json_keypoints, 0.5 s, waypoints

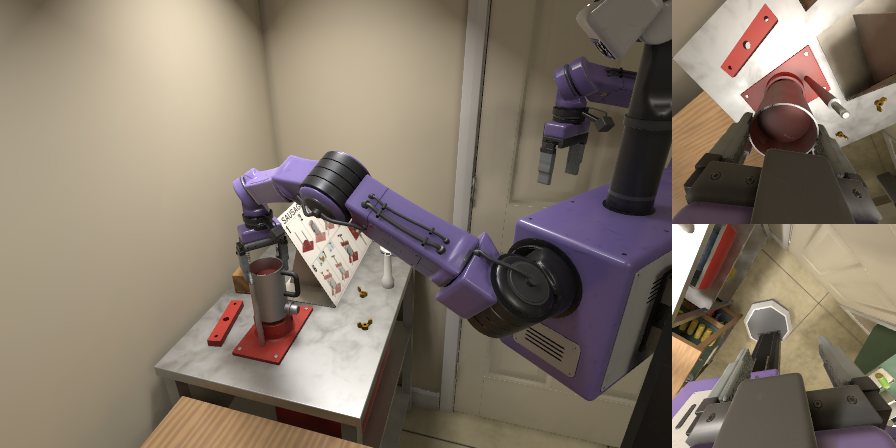R 301 -219 378, 0 0 -100, 0 -100 0, 94. L 611 415 195, 0 0 -100, -8 -100 0, 86. Base. Camera -230 682 722, 79 -44 -43, -51 -86 -6
{"right": {"points": [301.2, -219.3, 498.0, 301.3, -162.3, 378.0, 301.4, -276.3, 378.0]}, "left": {"points": [610.8, 414.6, 315.2, 606.8, 362.4, 195.0, 615.1, 467.8, 195.4]}, "base": [0.0, 0.0, 0.000]}

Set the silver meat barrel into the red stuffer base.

{"right": {"points": [299.7, -220.4, 498.2, 300.0, -163.2, 378.2, 300.1, -277.2, 378.1]}, "left": {"points": [609.6, 412.7, 306.4, 605.9, 365.7, 186.1, 613.3, 461.1, 186.7]}}
